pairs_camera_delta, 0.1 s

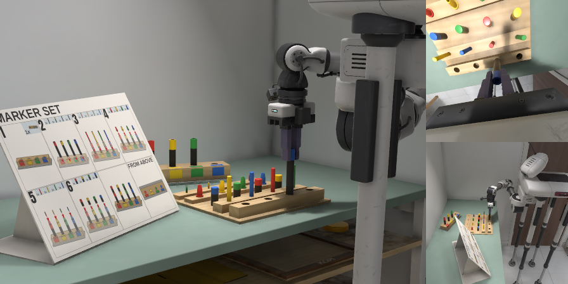R 179 30 1627, -1 99 16, 76 -10 64, 17. Base. Camera 429, 1 -99 -17

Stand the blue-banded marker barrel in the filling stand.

position x=-4 y=-48 z=+0 grip=-17
